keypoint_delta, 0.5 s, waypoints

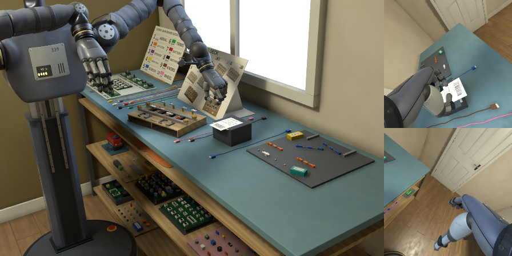R -294 376 1251, 0 100 0, 53 0 -85, 96, tips 15 -12 123, 21 106 124, 4 106 125, -13 107 122, -28 104 102. L 57 586 1579, -1 100 0, -62 -1 79, 10, tips 17 -29 106, 18 -64 108, 7 -44 74, -10 -40 66, -21 -39 60. Base. Camera 1544, -2 40 92, 100 5 0

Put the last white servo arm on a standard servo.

R500500500500499499500500499t500500500 L577470416489500486517499512t500500500i500500500m500500500r500500499l500500500 B500500500
